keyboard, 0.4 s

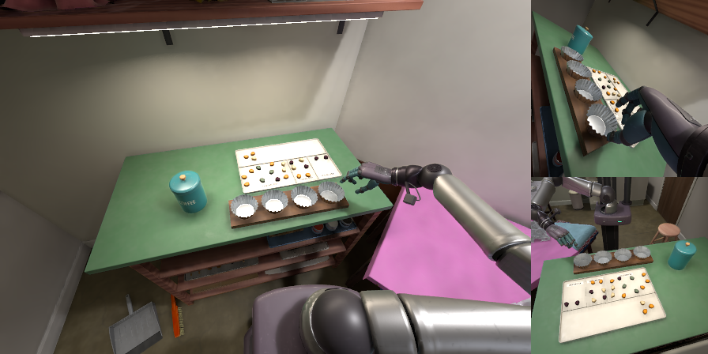R 319 567 471, -34 91 22, -77 -41 49, 36, tips 14 14 127, 22 83 128, 5 47 108, -10 40 66, -21 39 60. Base. Camera 692, 0 74 67, 100 0 0

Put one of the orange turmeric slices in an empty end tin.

> z36 thumb 1 -11 -3 index -5 10 -3 middle 1 2 -17
